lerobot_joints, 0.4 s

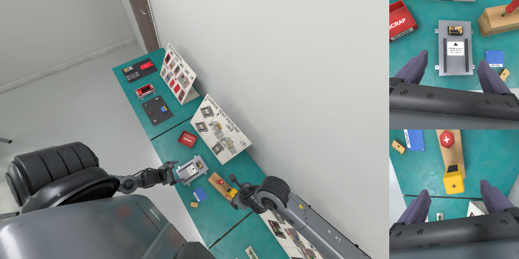R joints 70 38 -101 123 -79 -25 -94, 306 -149 261, 0 0 -100, 100 -3 0, 94. L joints -45 40 -38 126 23 -31 -172, 189 154 170, 56 -26 -79, -42 -91 0, 94. Torso joints 662. Base. Camera 203 39 971, 28 26 -92, 67 -74 0
{"right_j1.pos": 70.1, "right_j2.pos": 37.7, "right_j3.pos": -100.6, "right_j4.pos": 123.0, "right_j5.pos": -79.0, "right_j6.pos": -25.3, "right_j7.pos": -94.1, "right_grip.pos": 100, "left_j1.pos": -45.1, "left_j2.pos": 40.3, "left_j3.pos": -37.7, "left_j4.pos": 125.9, "left_j5.pos": 23.5, "left_j6.pos": -31.0, "left_j7.pos": -172.5, "left_grip.pos": 100, "t1.pos": 662.0, "forward.pos": 0.0, "left.pos": 0.0, "turn_left.pos": 0.0}

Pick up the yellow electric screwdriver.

{"right_j1.pos": 68.5, "right_j2.pos": 35.7, "right_j3.pos": -110.1, "right_j4.pos": 114.9, "right_j5.pos": -66.2, "right_j6.pos": -29.2, "right_j7.pos": -102.8, "right_grip.pos": 79, "left_j1.pos": -45.1, "left_j2.pos": 40.4, "left_j3.pos": -37.7, "left_j4.pos": 125.9, "left_j5.pos": 23.4, "left_j6.pos": -30.9, "left_j7.pos": -172.5, "left_grip.pos": 100, "t1.pos": 662.2, "forward.pos": 0.0, "left.pos": 0.0, "turn_left.pos": 0.0}
